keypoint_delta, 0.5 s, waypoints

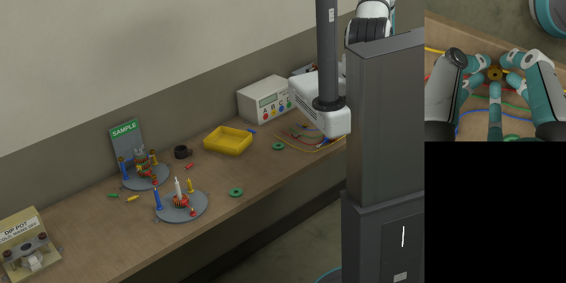R 565 1060 1860, 0 100 0, -100 0 -6, 32, tips 0 -24 146, 23 -7 147, 14 20 146, -14 19 147, -23 -7 146. Base. Camera 1078, -7 51 86, 99 14 0

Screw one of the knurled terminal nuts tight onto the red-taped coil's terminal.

R500501500492499500507499500t500504500i495502499m497496500r502497499l504501500 B500500500
